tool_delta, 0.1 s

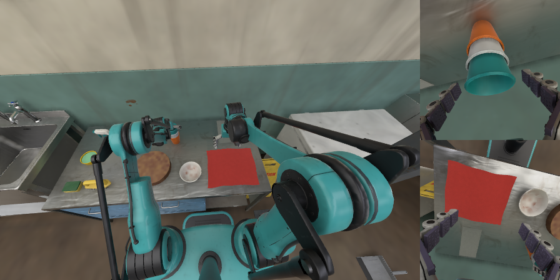R 96 644 424, 0 100 0, -100 0 -8, 116. L -287 805 696, 0 82 58, -100 0 1, 116. Camera 973, 0 81 59, 100 0 0

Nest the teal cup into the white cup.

R500500500 L492500487
